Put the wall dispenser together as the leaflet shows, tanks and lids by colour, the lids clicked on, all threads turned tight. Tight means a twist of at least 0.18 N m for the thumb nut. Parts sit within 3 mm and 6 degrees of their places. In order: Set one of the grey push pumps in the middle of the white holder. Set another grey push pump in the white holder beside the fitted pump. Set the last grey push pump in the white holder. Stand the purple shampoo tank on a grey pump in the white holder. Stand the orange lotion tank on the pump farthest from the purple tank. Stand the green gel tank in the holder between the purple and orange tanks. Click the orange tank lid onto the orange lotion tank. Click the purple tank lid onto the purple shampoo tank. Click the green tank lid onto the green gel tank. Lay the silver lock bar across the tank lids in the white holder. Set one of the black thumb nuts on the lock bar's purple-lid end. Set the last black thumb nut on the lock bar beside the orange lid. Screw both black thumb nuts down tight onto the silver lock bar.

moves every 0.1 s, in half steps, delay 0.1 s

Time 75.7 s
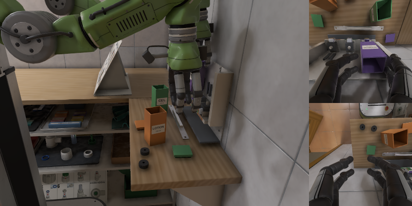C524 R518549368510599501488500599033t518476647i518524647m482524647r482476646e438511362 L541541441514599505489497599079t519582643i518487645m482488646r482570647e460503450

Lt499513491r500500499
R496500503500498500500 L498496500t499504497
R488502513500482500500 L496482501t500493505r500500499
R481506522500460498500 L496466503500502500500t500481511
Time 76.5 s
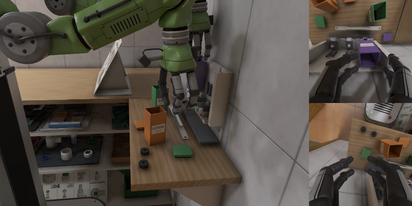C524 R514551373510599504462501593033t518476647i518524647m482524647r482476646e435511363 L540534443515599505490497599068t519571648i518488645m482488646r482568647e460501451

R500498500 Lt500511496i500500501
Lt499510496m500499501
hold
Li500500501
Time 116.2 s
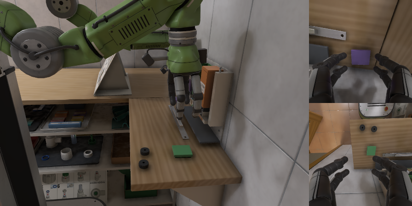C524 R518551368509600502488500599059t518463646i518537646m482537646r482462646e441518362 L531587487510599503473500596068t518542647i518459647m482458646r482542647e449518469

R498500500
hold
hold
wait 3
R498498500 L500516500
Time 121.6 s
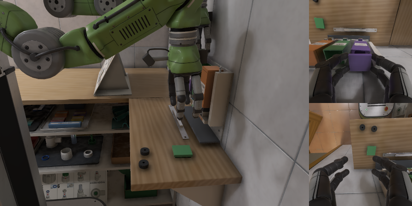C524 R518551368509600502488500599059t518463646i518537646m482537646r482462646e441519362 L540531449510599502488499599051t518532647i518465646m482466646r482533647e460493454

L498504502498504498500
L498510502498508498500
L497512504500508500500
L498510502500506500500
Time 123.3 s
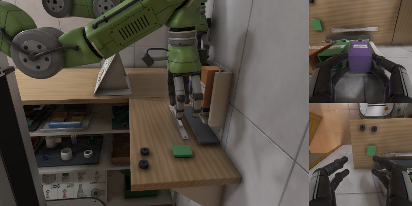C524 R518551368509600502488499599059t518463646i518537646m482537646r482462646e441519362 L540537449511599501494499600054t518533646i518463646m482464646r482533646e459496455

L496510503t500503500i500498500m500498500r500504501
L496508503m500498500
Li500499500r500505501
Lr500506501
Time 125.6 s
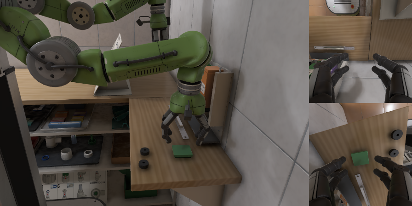C524 R522583383500600510400499505068t518458646i518542646m482541646r482459646e446524365 L505538484510599501489500599058t518537646i518463646m482463646r482538647e429504465

R498516502
hold
hold
hold
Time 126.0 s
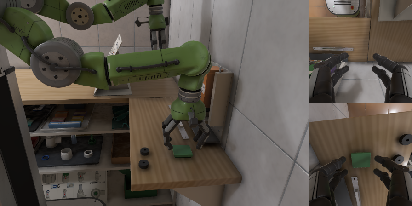C524 R523587384499600510400500494068t518458646i518542646m482541646r482459646e447524365 L504538485510600501488501599058t518537646i518463646m482463646r482538647e428504465

hold
hold
hold
R498516500502496500500
R496532499
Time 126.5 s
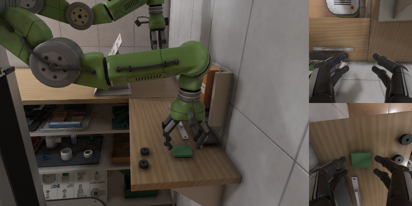C524 R522587384499600510400500495068t518458646i518542646m482541646r482459646e446524365 L504538485510600501488500599058t518537646i518463646m482463646r482538647e428504465

R496536499500496500500
R496526499500498498500
R498512500
hold
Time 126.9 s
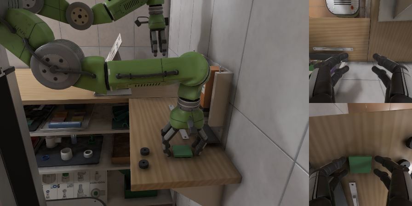C524 R522593384499599511400500492068t518458646i518542646m482541646r482459646e447525365 L504538485510600501488500599058t518537646i518463646m482463646r482538647e428504465

hold
hold
R498500498t500506500i500494500m500495500r500505500
Rt500511500i500490500
Rt500505500i500495500m500495500r500505500
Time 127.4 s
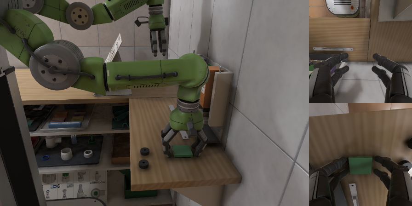C524 R522594384499599511400500492064t518461646i518540646m482540646r482460646e446526365 L504538485510600501488500599058t518537646i518463646m482463646r482538647e428504465

Rt500505500i500495500m500495500r500505500
Rt500500501i500500501m500495500r500505500
Rm500495500r500505500
Rt500506499i500490499m500492499r500508499
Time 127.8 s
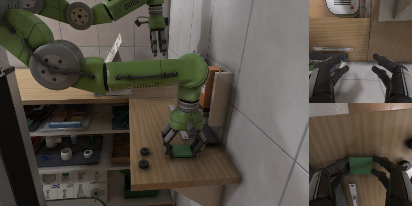C524 R522594384499599511400500492055t518466647i518536647m482535646r482465647e446526365 L504538485510600501488500599058t518537646i518463646m482463646r482538647e428504465

Rt500513497i500480496m500482496r500518496
Rt500517495i500474493m500476494r500524494
Rt500514497i500478495m500479495r500521495
R498496500t500511497i500482496m500483496r500517496
R500482502500502500500t500510498i500484497m500485497r500515497
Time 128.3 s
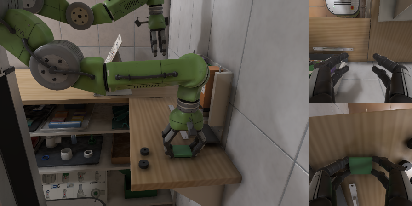C524 R522594384499599511400500492051t518468646i518534646m482533646r482467646e446526365 L504538485510600501488500599058t518537646i518463646m482463646r482538647e428504465

R501464506500504500500t500509498i500485497m500486497r500514497
R501442520500514500500i500486497
R503426537500526500500t500509498
R506412549500536500500
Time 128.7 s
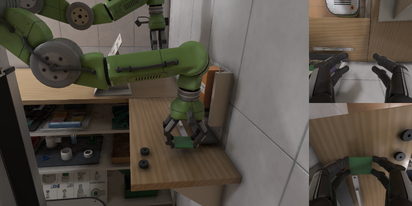C524 R523583388501599511400501503051t518467646i518534646m482533646r482467646e447524367 L504538485510600501488500599058t518537646i518463646m482463646r482538647e428504465

R503406555500542502500
R499404554502548502500
R495404550502550500500
R490404543500552500500
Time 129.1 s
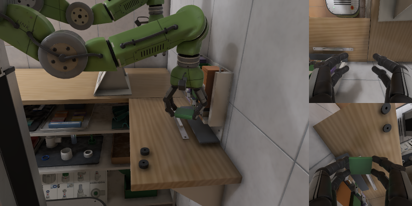C524 R523565398504599510405500531051t518467646i518534646m482533646r482467646e449521370 L504538485510600501488500599058t518537646i518463646m482463646r482538647e428504465

R489404541500554502500
R493404541500556502500
R500406544500556502500
R510412548502556502500
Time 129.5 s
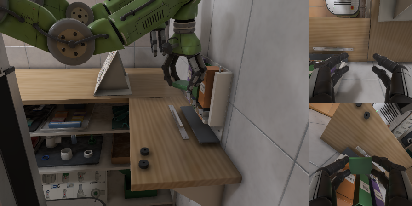C524 R522543408508599507429501570051t518467646i518534646m482533646r482467646e453512376 L503538485510600501488500599058t518537646i518463646m482463646r482538647e428504465

R521420553502558502500
R539438560500558502500
R554458564500556500500
R563482561500550500500
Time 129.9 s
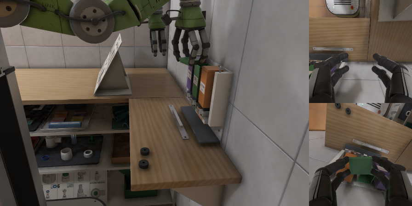C524 R530530421509599504464500593051t518467646i518534646m482533646r482467646e464502386 L504538485510600501488500599058t518537646i518463646m482463646r482538647e428504465

R563500555500542498500
R549510539500530498500
R529512522502518498500
R511508508
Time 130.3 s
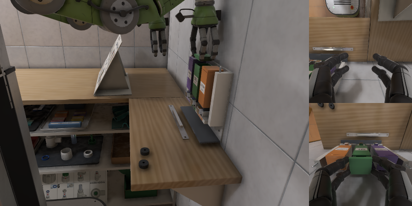C524 R541531430509600501486501599051t518467646i518534646m482533646r482467646e473499393 L504538485510600501488500599058t518537646i518463646m482463646r482538647e428504465

hold
hold
R499498496500500498500
Re487466490
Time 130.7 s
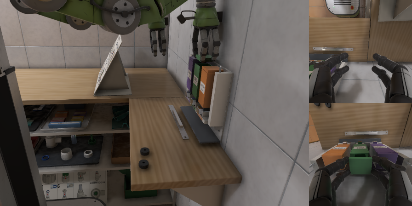C524 R542531430510599501488500599051t518467646i518534646m482533646r482467646e474499394 L503538485510600501488500599058t518537646i518463646m482463646r482538647e428504465

hold
hold
hold
hold
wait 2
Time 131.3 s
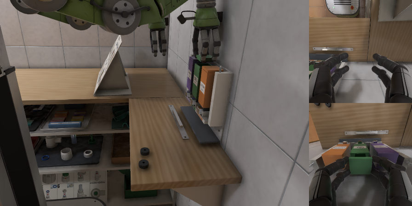C524 R542531430510599501488500599051t518467646i518534646m482533646r482467646e474500394 L504538485510600501488500599058t518537646i518463646m482463646r482538647e428504465

hold
R497498496
hold
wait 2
R496506497500498500500
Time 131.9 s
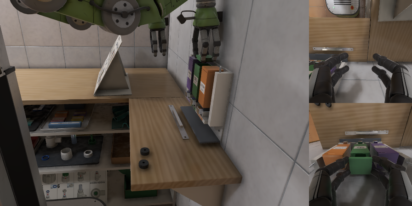C524 R542531430510599501488500599051t518467646i518534646m482533646r482467646e474500393 L504538485510600501488500599058t518537646i518463646m482463646r482538647e428504465

R497512496
R497512496500496500500
R497508496
R496514497
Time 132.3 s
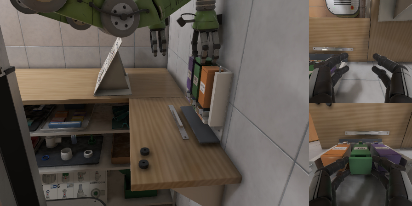C524 R542534430510599501486500599051t518467646i518534646m482533646r482467646e474501393 L504538485510600501488500599058t518537646i518463646m482463646r482538647e428504465

R498520498
R498520498
R498518498
R496518497
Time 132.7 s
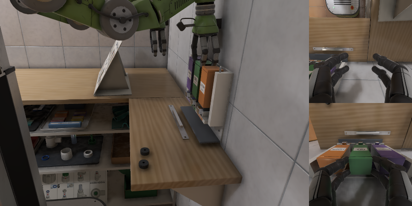C524 R542537430511599502485500599051t518467646i518534646m482533646r482466646e473503393 L503538485510600501488500599058t518537646i518463646m482463646r482538647e428504465

Ri500485497m500485497r500516496
Rt500510498m500484497r500517496
Ri500484497
Rt500511498
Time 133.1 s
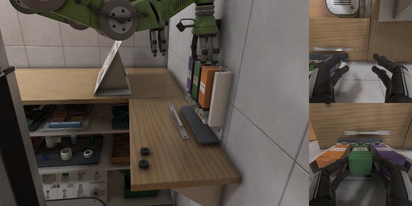C524 R542537430511599502485500599051t518467646i518534646m482533646r482466646e473503393 L503538485510600501488500599058t518537646i518463646m482463646r482538647e428504465

R500500498500500500500
hold
hold
hold
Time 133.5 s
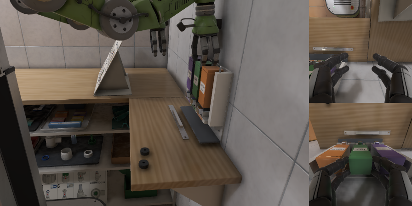C524 R542537430511599502486500599051t518467646i518534646m482533646r482467646e473503393 L504538485510600501488500599058t518537646i518463646m482463646r482538647e428504465

hold
R498498498
hold
hold
hold
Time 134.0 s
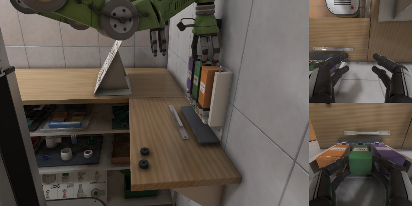C524 R542537430511599502486500599051t518467646i518534646m482533646r482467646e473503393 L504538485510600501488500599058t518537646i518463646m482463646r482538647e428504465

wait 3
R498498498
hold
R498502498500500500500t500507499i500489498m500489498r500511498
R497510496498500500500t500502500i500497500m500497500r500503500
R495516495t500499500i500501500m500501500r500499500
R497514496498500502500t500498500i500501500m500501500r500499500
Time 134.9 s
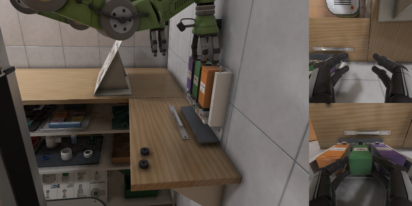C524 R542537430511599501486501599053t518466646i518535646m482534646r482466646e473503393 L503538485510600501488500599058t518537646i518463646m482463646r482538647e428504465

Rt500498500i500502500m500502500r500498500
Rt500498500i500502500m500502500r500498500
R496506497
Ri500502500r500497500
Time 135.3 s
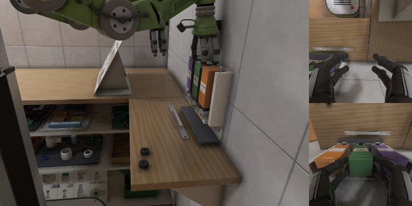C524 R542538430510599501485501599057t518464646i518537646m482537646r482465646e473503393 L504538485510600501488500599058t518537646i518463646m482463646r482538647e428504465

hold
Rr500497500
Rr500497500
Ri500502501
Rr500496501
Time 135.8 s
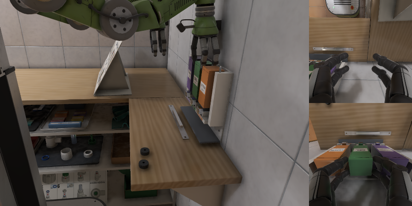C524 R542538430510599501485501599057t518464646i518537646m482537646r482464646e473503393 L503538485510600501488500599058t518537646i518463646m482463646r482538647e428504465

R497500496
R490486497
R474476495500502500500
R438480494500506500500r500499500
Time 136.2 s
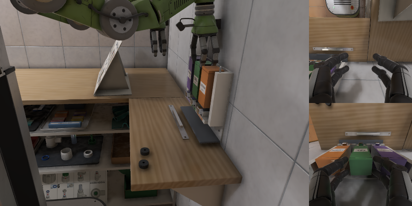C524 R541536429510599501486501599059t518464646i518538647m482537646r482461647e473503393 L504538485510600501488501599058t518537646i518463646m482463646r482538647e428504465

R410502494500508502500i500499500r500502500
R409540498499508504500t500499500
R427578506499506506500
R452608516499502508500
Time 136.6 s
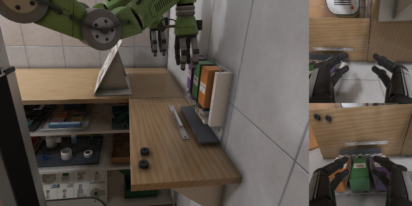C524 R524540429509600500491501600059t518463646i518538647m482537646r482462647e462509390 L503538485510600501488501599058t518537646i518463646m482463646r482538647e428504465

R473624523499500508500
R487630522499498506500
R493628523501496504500
R497618520
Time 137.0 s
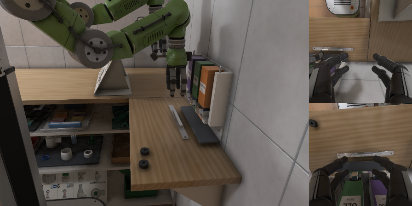C524 R519567434504600499490502599059t518463646i518538647m482537646r482463647e457520389 L504538485510600501488500599058t518537646i518463646m482463646r482538647e428504465

R498604516502498500500
R498578512502498498500
R499550506
R500524502502498498500
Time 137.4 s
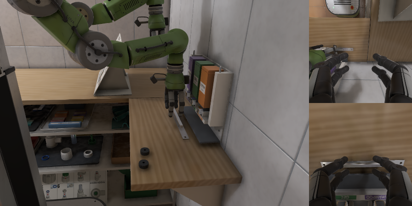C524 R519586437503600499489501599059t518463646i518538647m482537646r482463647e456522391 L503538485510600501488500599058t518537646i518463646m482463646r482538647e428504465

hold
hold
hold
Rt500498500i500502500m500513500r500486500
Rm500514500
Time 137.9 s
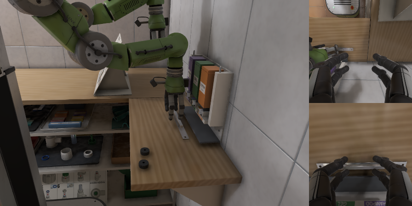C524 R519588438503600500488501599059t518462646i518538647m482539646r482461647e456522391 L504538485510600501488500599058t518537646i518463646m482463646r482538647e428504465

Rm500514500r500486500
Rm500514499r500486499
Rm500514498r500486498
Rm500513498r500486497
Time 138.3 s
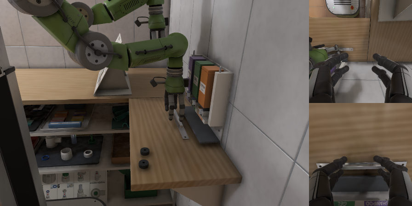C524 R519588438503600500488501599062t518461646i518539647m482555646r482445647e456522391 L504538485510600501488501599058t518537646i518463646m482463646r482538647e428504465

R498498498m500510498r500489498
Rm500507499r500492499
Rm500505500r500495500
Rm500504500r500495499
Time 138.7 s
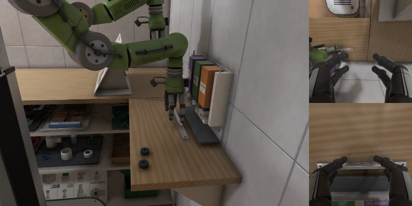C524 R519588438503600500488501599062t518461646i518539647m482567644r482431644e456522391 L504538485510600501488501599058t518537646i518463646m482463646r482538647e428504465

Rm500504500r500495499
Rm500505499r500495499
R498500498m500505499r500496499
R500512500502500498500m500505499r500496499
R500524502m500504499r500496499
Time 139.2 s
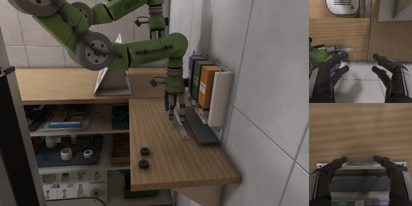C524 R519589438503600500488501599062t518461646i518539647m482573644r482425643e456522390 L504538485510600501488501599058t518537646i518463646m482463646r482538647e428504465

R498526500m500504499
R498520500m500504499r500496499
R498512498t500501500r500496499
Rm500503499
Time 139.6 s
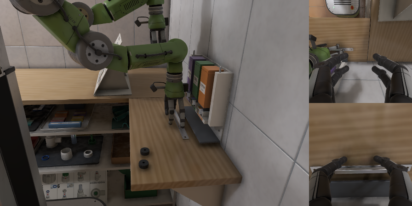C524 R520594438503600500488500599062t518461646i518539647m482578643r482421642e457522391 L504538485510600501488500599058t518537646i518463646m482463646r482538647e428504465

Rm500503499r500496499
Rt500501500m500503499r500496499
Rt500499500m500495504r500506504
Rt500501500m500486506r500511505
Rr500514506
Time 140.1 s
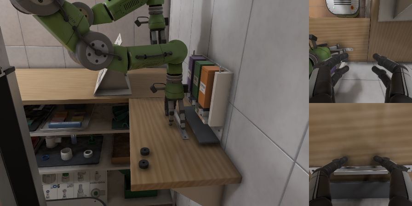C524 R520594438504600501488500599062t518462646i518539647m482580643r482418643e456522391 L504538485510600501488500599058t518537646i518463646m482463646r482538647e428504465

Rm500485505r500514505
Rm500485505r500515505
hold
Rr500514505
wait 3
R498482498
